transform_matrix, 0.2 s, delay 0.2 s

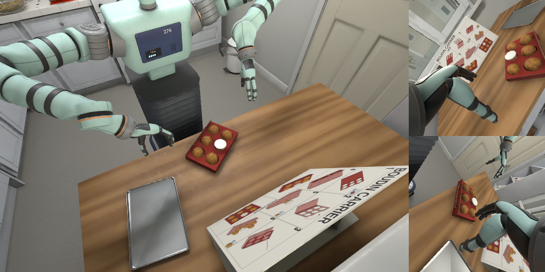R 510 -192 150, 21 2 -98, 4 100 3, 67, tips 12 0 105, 18 78 105, 3 79 105. L 454 195 163, 13 1 -99, -94 33 -12, 81, tips 13 11 103, 18 -89 104, 3 -89 105. Base. Camera 890 -211 629, -56 27 -78, 49 87 -5
right matrix: -0.977 0.041 0.211 0.510 0.047 0.999 0.024 -0.192 -0.209 0.034 -0.977 0.150; gripper: 0.067; thumb: 0.012 0.000 0.105; index: 0.018 0.078 0.105; middle: 0.003 0.079 0.105
left matrix: -0.329 -0.935 0.132 0.454 -0.943 0.332 0.005 0.195 -0.049 -0.123 -0.991 0.163; gripper: 0.081; thumb: 0.013 0.011 0.103; index: 0.018 -0.089 0.104; middle: 0.003 -0.089 0.105
base: 0.000 0.000 0.000

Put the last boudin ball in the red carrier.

done
